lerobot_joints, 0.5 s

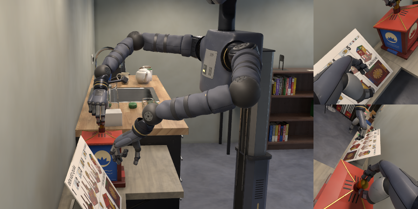R joints 96 33 -117 87 -56 30 140, 571 -61 266, 2 7 -100, 30 95 7, 25, tips 14 26 124, 24 67 125, 6 67 125, -9 41 57, -22 40 52. L joints 68 65 -91 103 75 -34 14, 521 251 203, -7 -12 -99, -87 50 0, 44, tips 15 -17 124, 23 -76 126, 6 -77 126, -10 -40 66, -22 -39 59. Torso joints 874. Base. Camera 771 1583 735, -25 -94 -23, -97 26 1
{"right_j1.pos": 95.9, "right_j2.pos": 32.8, "right_j3.pos": -117.1, "right_j4.pos": 86.9, "right_j5.pos": -55.8, "right_j6.pos": 30.3, "right_j7.pos": 139.9, "right_grip.pos": 27, "right_thumb_x.pos": 14.4, "right_thumb_y.pos": 26.3, "right_thumb_z.pos": 124.1, "right_index_x.pos": 23.8, "right_index_y.pos": 66.6, "right_index_z.pos": 125.4, "right_middle_x.pos": 6.3, "right_middle_y.pos": 67.1, "right_middle_z.pos": 125.4, "right_ring_x.pos": -9.2, "right_ring_y.pos": 41.3, "right_ring_z.pos": 57.3, "right_little_x.pos": -21.9, "right_little_y.pos": 40.4, "right_little_z.pos": 52.4, "left_j1.pos": 67.7, "left_j2.pos": 65.0, "left_j3.pos": -90.6, "left_j4.pos": 103.5, "left_j5.pos": 74.7, "left_j6.pos": -34.3, "left_j7.pos": 14.1, "left_grip.pos": 46, "left_thumb_x.pos": 15.2, "left_thumb_y.pos": -17.3, "left_thumb_z.pos": 124.5, "left_index_x.pos": 23.4, "left_index_y.pos": -75.7, "left_index_z.pos": 125.7, "left_middle_x.pos": 6.3, "left_middle_y.pos": -76.6, "left_middle_z.pos": 125.7, "left_ring_x.pos": -10.0, "left_ring_y.pos": -40.3, "left_ring_z.pos": 65.7, "left_little_x.pos": -21.7, "left_little_y.pos": -38.8, "left_little_z.pos": 59.5, "t1.pos": 873.9, "forward.pos": 0.0, "left.pos": 0.0, "turn_left.pos": 0.0}

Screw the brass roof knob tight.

{"right_j1.pos": 94.1, "right_j2.pos": 32.8, "right_j3.pos": -114.6, "right_j4.pos": 85.2, "right_j5.pos": -54.3, "right_j6.pos": 33.5, "right_j7.pos": 135.0, "right_grip.pos": 37, "right_thumb_x.pos": 15.2, "right_thumb_y.pos": 21.8, "right_thumb_z.pos": 124.2, "right_index_x.pos": 23.8, "right_index_y.pos": 72.1, "right_index_z.pos": 125.5, "right_middle_x.pos": 6.3, "right_middle_y.pos": 71.8, "right_middle_z.pos": 125.5, "right_ring_x.pos": -10.2, "right_ring_y.pos": 40.2, "right_ring_z.pos": 63.5, "right_little_x.pos": -20.9, "right_little_y.pos": 39.3, "right_little_z.pos": 56.4, "left_j1.pos": 67.7, "left_j2.pos": 64.9, "left_j3.pos": -90.6, "left_j4.pos": 103.4, "left_j5.pos": 74.7, "left_j6.pos": -34.3, "left_j7.pos": 14.1, "left_grip.pos": 45, "left_thumb_x.pos": 15.3, "left_thumb_y.pos": -16.9, "left_thumb_z.pos": 124.5, "left_index_x.pos": 23.4, "left_index_y.pos": -75.7, "left_index_z.pos": 125.8, "left_middle_x.pos": 6.3, "left_middle_y.pos": -76.4, "left_middle_z.pos": 125.7, "left_ring_x.pos": -10.1, "left_ring_y.pos": -41.0, "left_ring_z.pos": 64.8, "left_little_x.pos": -21.4, "left_little_y.pos": -38.8, "left_little_z.pos": 59.5, "t1.pos": 873.9, "forward.pos": 0.0, "left.pos": 0.0, "turn_left.pos": 0.0}
